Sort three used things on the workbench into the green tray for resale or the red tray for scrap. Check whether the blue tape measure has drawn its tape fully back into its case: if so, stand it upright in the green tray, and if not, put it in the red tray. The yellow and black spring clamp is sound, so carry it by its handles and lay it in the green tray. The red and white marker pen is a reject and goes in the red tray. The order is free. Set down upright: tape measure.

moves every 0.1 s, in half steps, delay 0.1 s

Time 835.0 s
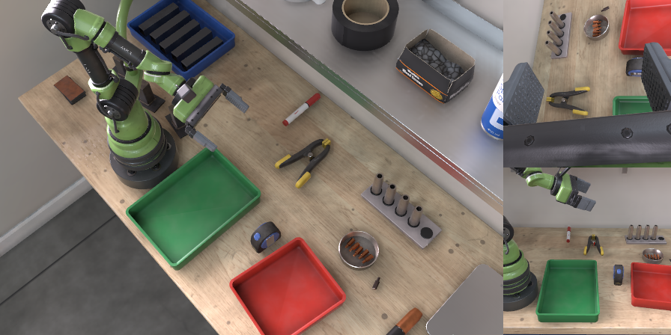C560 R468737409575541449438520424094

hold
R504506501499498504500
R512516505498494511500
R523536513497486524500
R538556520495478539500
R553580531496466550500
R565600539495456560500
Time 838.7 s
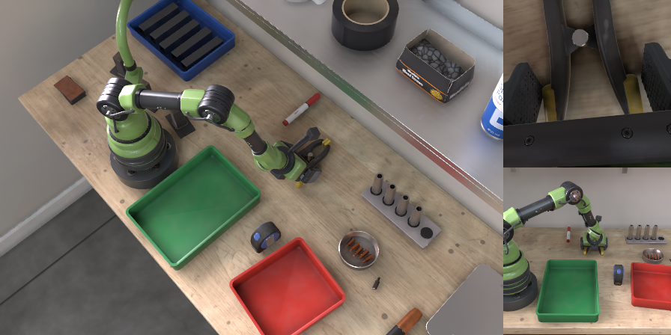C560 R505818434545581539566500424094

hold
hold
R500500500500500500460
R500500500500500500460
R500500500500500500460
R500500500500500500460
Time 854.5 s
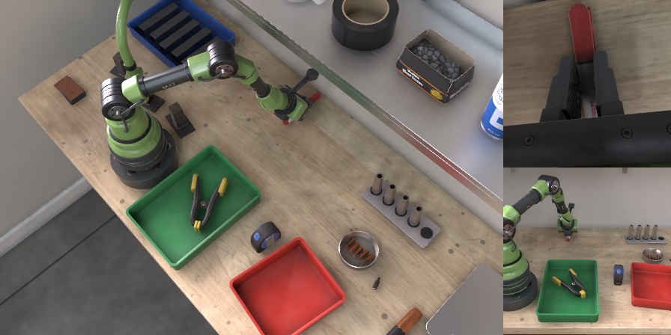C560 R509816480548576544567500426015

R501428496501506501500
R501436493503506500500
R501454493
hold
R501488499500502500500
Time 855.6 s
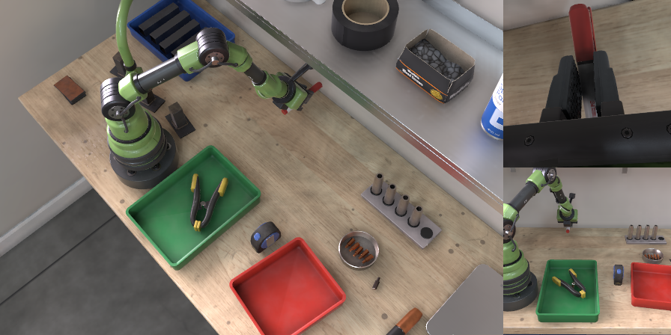C560 R509804479549576542564501423015

R506458439500514500500
R507456407499520501500
R508466379497524503500
R507478362498528506500
R507490354498530506500
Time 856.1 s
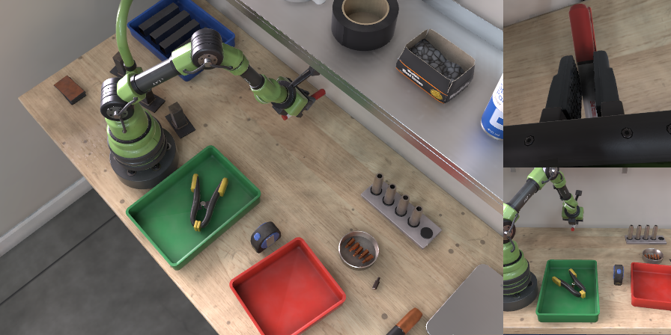C560 R510797467553576538557501418015

R503496348498532506500
R502498347498532506500
R500498346499534504500
R498498346499534504500
R495500346499536504500
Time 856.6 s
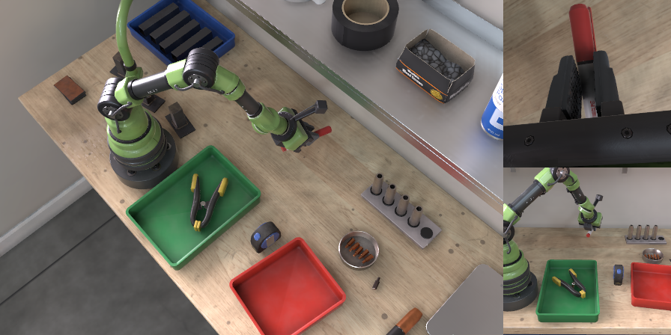C560 R511796438556579526539502408015

R493500345497538503500
R490500345499538501500
R489500343497540500500
R486498344499540499500
R483498344497542497500
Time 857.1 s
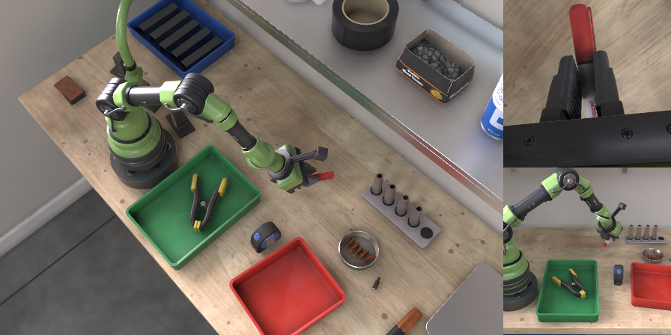C560 R509795408559580511515502401015

R483498344497542497500
R480498344496542496500
R480500344497544495500
R478502344495544493500
R476510348494544492500
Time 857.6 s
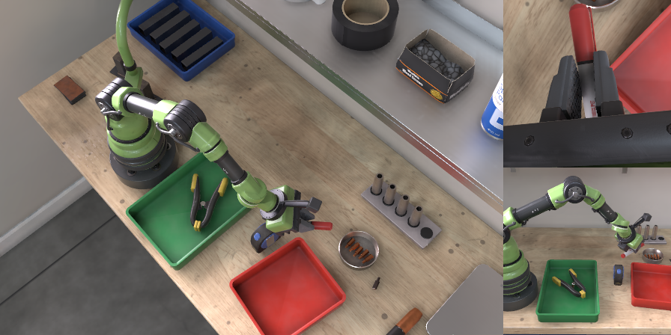C560 R505795378562578493488501401015

R476534358494542492500
R478560377494540495500
R485582412497534497500
R491590447500526500500
R497582473501518501500
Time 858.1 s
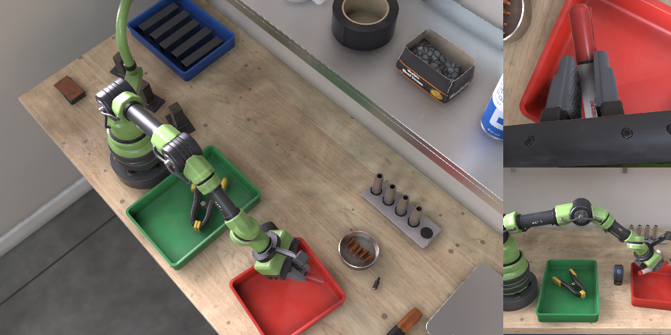C560 R501802352560576475462499408015

R498570487501512501500
R498552496501508501500
R500538500501506501500
R500524500
R500514500500502500522
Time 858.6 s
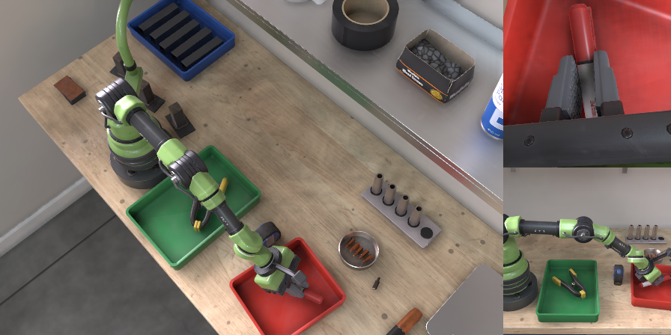C560 R500815348557576470454500411015

hold
hold
R500502500
hold
hold
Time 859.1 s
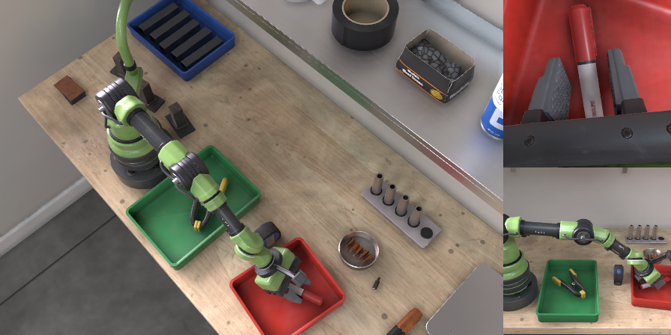C560 R500817348557576469453500412037

hold
R500482500
R499460501499502501500
R496426507499510501500
R490404518500516503500
R477402538503524503500
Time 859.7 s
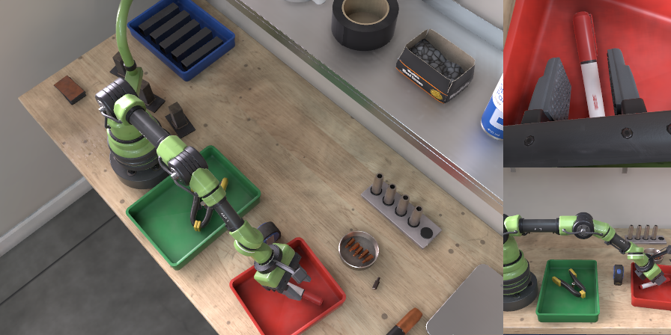C560 R500810349556577468450499413037

R463416563504528504500
R450438587506532505500
R444458600507532507540
R441480603506530505540
R442496599506528505540
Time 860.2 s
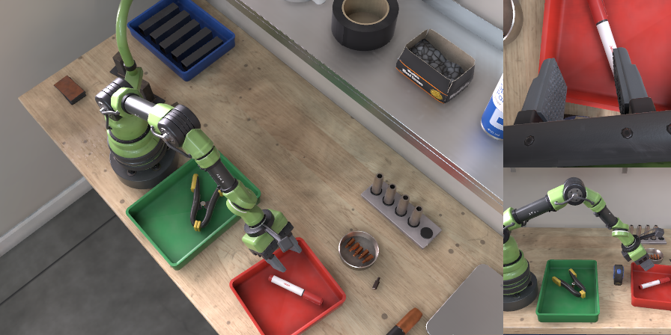C560 R493796362547579460435501424057

R451510582504524504526
R463518563503518503500
R476518540
R486514522501506501500
hold
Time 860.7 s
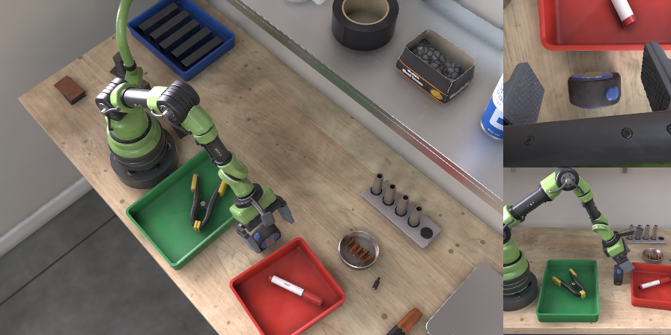C560 R485798376539581456425501434093

hold
hold
hold
R497504503
R493510507501502501500
R489522512501504501500
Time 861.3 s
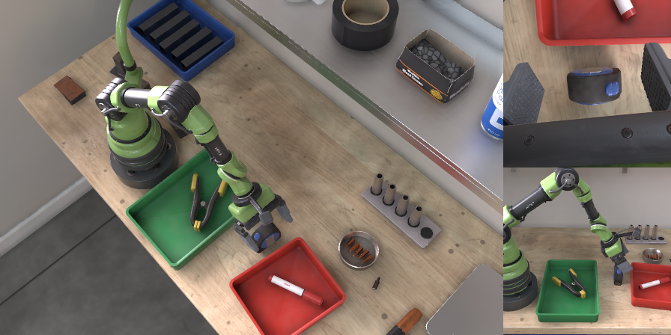C560 R484798377539581456425501434093

R490532515500506503500
R489542512499508501500
R493548507499508501500
R495552503499508499500
R499552501499506499500
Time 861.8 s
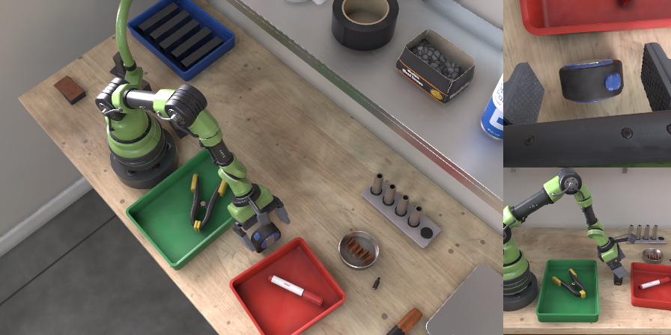C560 R483805379536581454422500438093

R499546501
R500540500
R500526500
hold
hold
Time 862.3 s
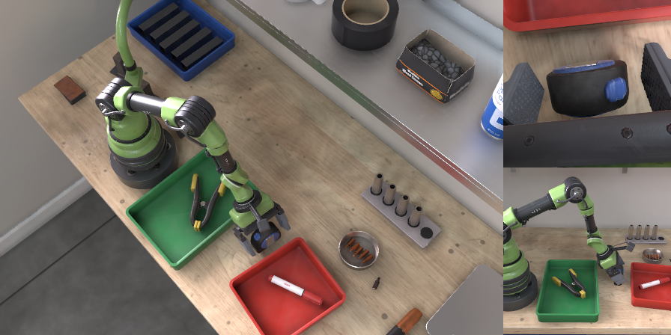C560 R482813379535581453420500440093

hold
hold
R500500500500500500460
R500500500500500500460
R500500500500500500460
R500500500500500500490
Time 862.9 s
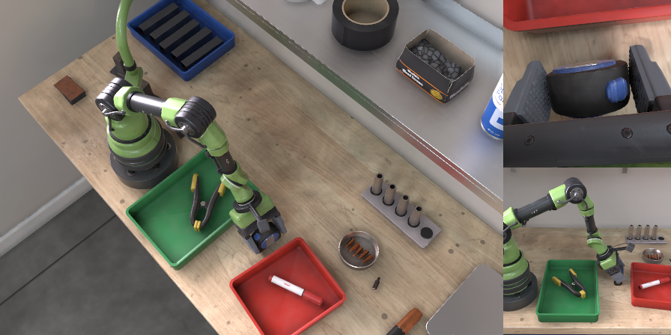C560 R482814379535581453420500440071

R500498500500500500490
R500486500500502500490
R500468500
R497442500498508496500
R493424499498514493500
R486426498498518493500
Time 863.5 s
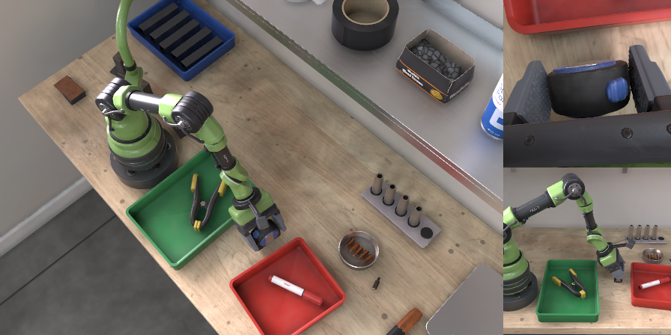C560 R482809379535580452419500441071

R483442498500516494500
R484466500
R492484501499506499500
hold
hold
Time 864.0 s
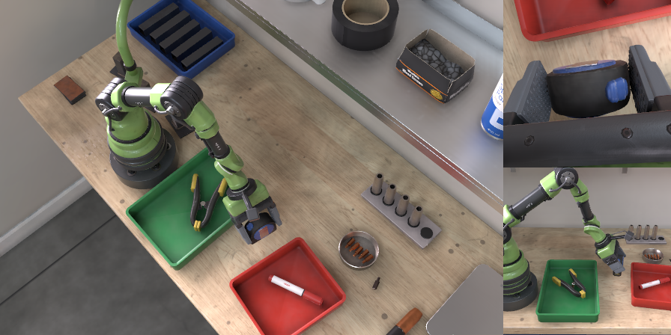C560 R480800379533579449415503448071

hold
hold
R489490498500506500500
R474480499501514499500
R450472496501526499500
R428470497503538500500
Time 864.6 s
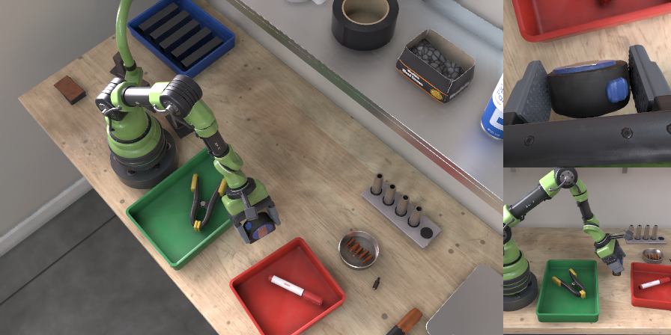C560 R478799379532579447413502451071

R412476497501546501500
R405484499503550503500
R404492500503552503500
R404496500503554503500
R405496502501554501500
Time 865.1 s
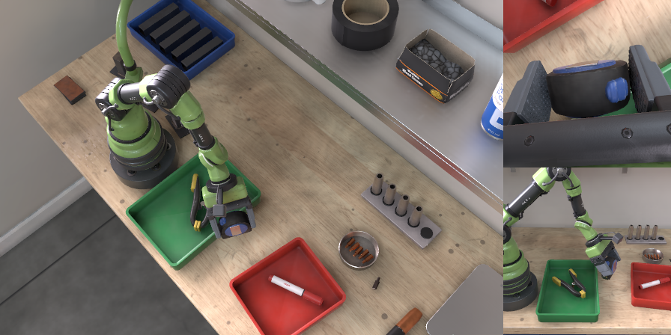C560 R463794378516580442403503477071

R407498503500554503500
R408498504500554503500
R408498507501554501500
R411500510500552500500
R413502511500552500500
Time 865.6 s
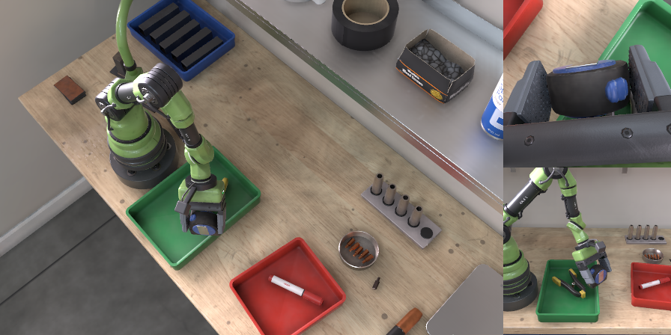C560 R446794379496580441400502510071

R414508512500554500500
R416512514501554501500
R420522518501554501500
R425532519502552504500
R436550518502552504500
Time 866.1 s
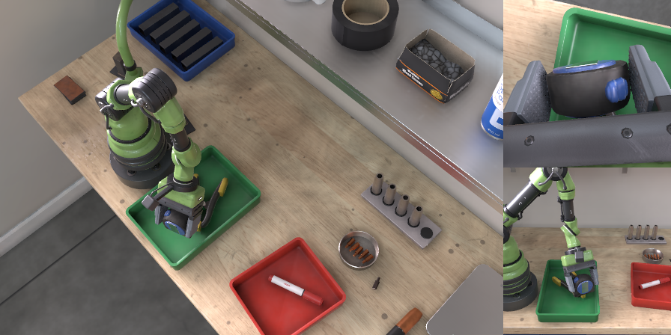C560 R428796381474581447412502547071

R451566516503548503500
R468572512501538501500
R482568508501526501500
R493552505500514500500
R499536501
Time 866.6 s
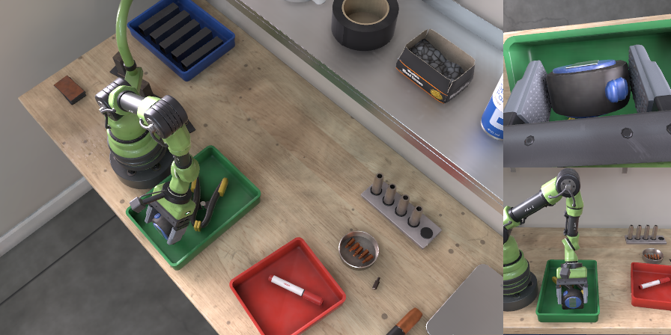C560 R419808384458581458430500571071

R500522503
R500514500501502499520
hold
hold
hold
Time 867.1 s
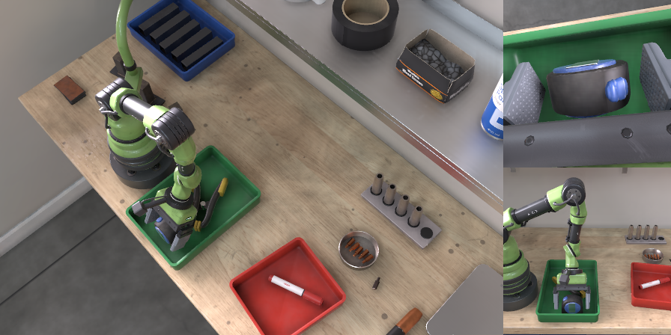C560 R418813385457581460432500573091

hold
hold
R500482500
R501460501
R503424503500500503500
R507398507
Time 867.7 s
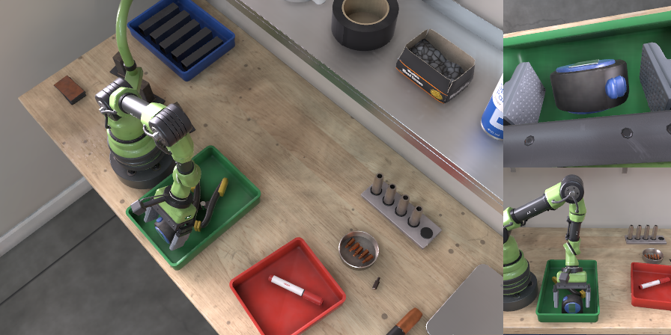C560 R418811384457581460432500574091

R518388519
R530392529
R533414535500500500500
R530440529501500499500
R521466521
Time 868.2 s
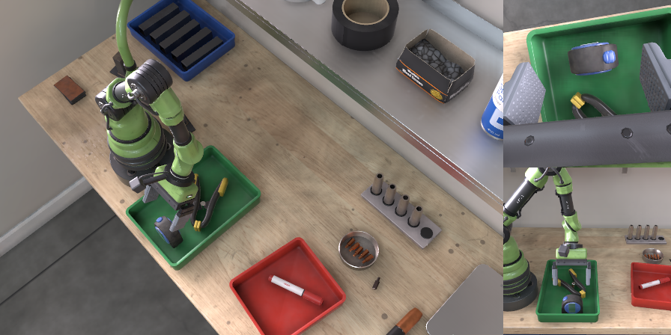C560 R423790389456581460432500573091

hold
hold
hold
hold
hold
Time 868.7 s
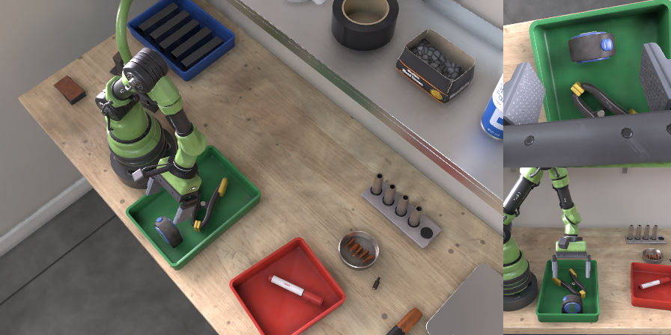C560 R425787391457581461432500574091

hold
hold
hold
hold
hold
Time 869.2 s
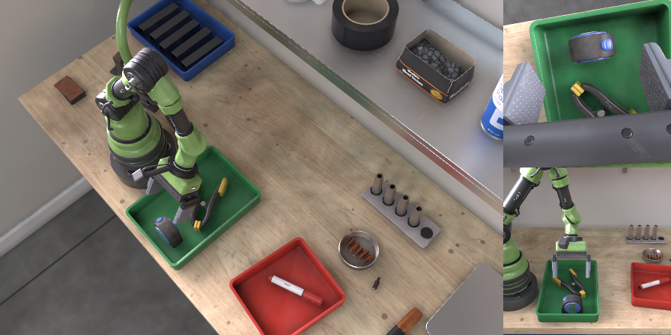C560 R425787391457581461432500574091

hold
hold
hold
hold
hold
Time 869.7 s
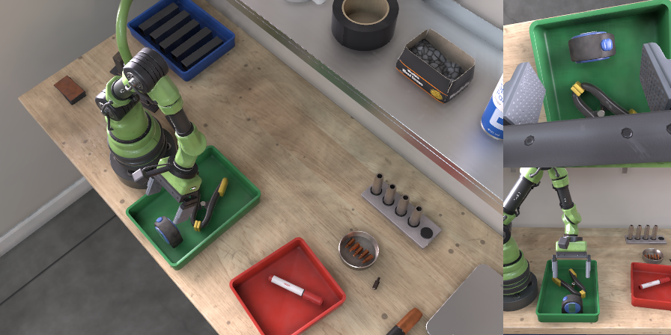C560 R425787391457581461432500574091

done
